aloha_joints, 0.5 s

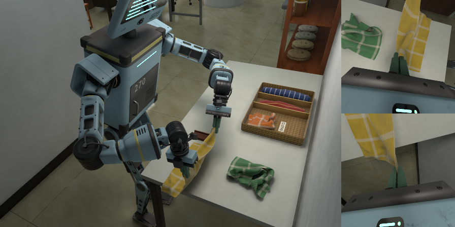R joints 71 59 -59 106 71 -90 -48, 470 -335 971, 13 2 -99, 99 0 13, 2. L joints 78 26 -77 95 79 -58 -26, 475 -20 950, 8 -59 -81, -100 -4 -7, 2. Torso joints 497. Base. Camera 809 -987 1825, -41 69 -60, 88 46 -7
[1.353, 0.453, -1.346, 1.659, 1.379, -1.019, -0.453, 0.02, 1.232, 1.025, -1.032, 1.852, 1.240, -1.578, -0.844, 0.02, 0.497, 0.000, 0.000, 0.000]

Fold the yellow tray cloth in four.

[1.357, 0.381, -1.326, 1.457, 1.430, -1.020, -0.597, 0.00, 1.262, 0.918, -1.050, 1.671, 1.187, -1.561, -0.927, 0.00, 0.497, 0.000, 0.000, 0.000]
